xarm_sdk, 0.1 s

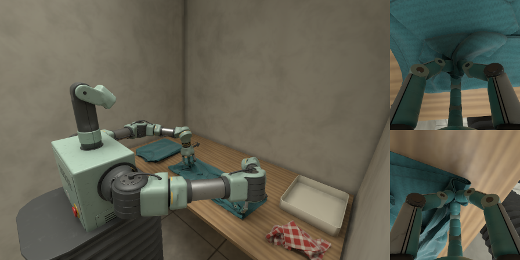R 549 -302 836, -19 0 -98, -95 25 19, 2, tips 0 -10 143, 7 4 142, -8 5 142. L 630 150 870, 18 0 -98, 35 -94 7, 3, tips 0 10 144, 8 -4 143, -9 -3 143. Base. Camera -132 -624 1531, 68 65 -36, 70 -72 2
right.set_servo_cartesian([549.4, -301.9, 836.0, 169.3, -2.8, -104.0])
right.set_gripper_position(15)
right.move_thumb(0.0, -10.3, 143.0)
right.move_index(7.3, 3.7, 142.4)
right.move_middle(-7.9, 4.7, 142.3)
left.set_servo_cartesian([629.5, 150.1, 870.3, 176.2, -9.8, 20.9])
left.set_gripper_position(18)
left.move_thumb(0.0, 10.4, 143.6)
left.move_index(7.8, -4.4, 143.0)
left.move_middle(-8.6, -3.1, 142.7)
base.move(0.0, 0.0, 0.0)

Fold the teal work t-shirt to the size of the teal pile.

right.set_servo_cartesian([548.1, -302.2, 835.5, 169.2, -2.8, -104.0])
right.set_gripper_position(87)
right.move_thumb(0.0, 8.4, 131.0)
right.move_index(-16.5, -9.3, 123.1)
right.move_middle(16.0, -9.5, 123.0)
left.set_servo_cartesian([647.8, 149.5, 845.7, 176.8, -8.3, 20.8])
left.set_gripper_position(98)
left.move_thumb(0.0, -9.3, 131.3)
left.move_index(-18.0, 10.4, 121.9)
left.move_middle(16.3, 9.6, 123.3)
base.move(-0.2, 0.0, 0.0)
